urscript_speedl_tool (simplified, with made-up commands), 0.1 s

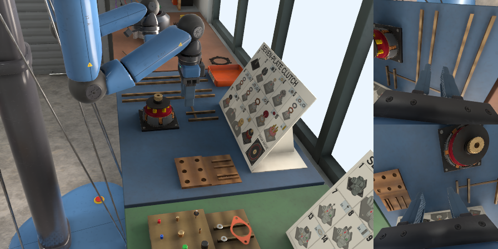R 26 552 945, 0 100 1, -19 -1 98, 50. L -111 601 1255, 6 94 -34, -16 34 93, 24. Base. Camera 697, 3 57 82, 100 -4 0

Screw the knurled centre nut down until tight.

halt
